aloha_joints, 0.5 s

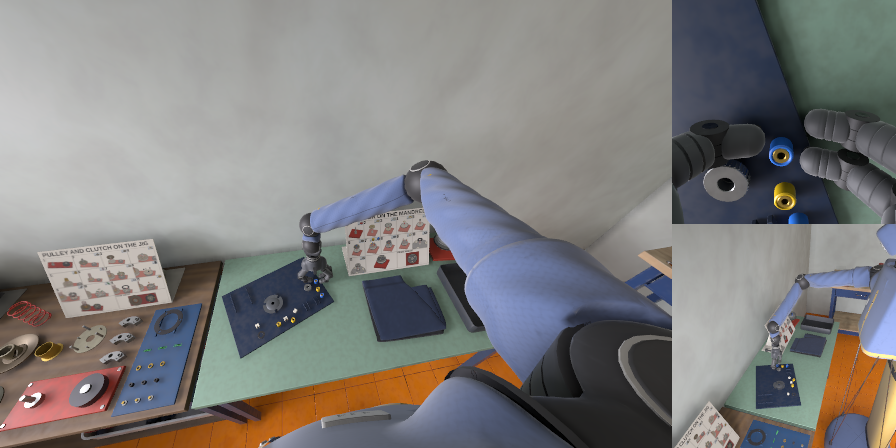R joints 77 24 -116 86 -58 -11 -110, 733 -108 790, 0 0 -100, -14 -99 0, 26, tips 0 -25 158, 15 24 160, -15 23 160. Torso joints 913. Base. Camera 137 -29 1733, 69 -21 -69, -29 -96 0
[1.337, 0.417, -2.027, 1.503, -1.011, -0.185, -1.918, 0.17, 0.000, -0.025, 0.158, 0.015, 0.024, 0.160, -0.015, 0.023, 0.160, 0.913, 0.000, 0.000, 0.000]

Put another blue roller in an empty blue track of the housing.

[1.335, 0.417, -2.028, 1.502, -1.010, -0.187, -1.919, 0.09, 0.000, -0.019, 0.158, 0.015, 0.020, 0.159, -0.015, 0.016, 0.160, 0.913, 0.000, 0.000, 0.000]
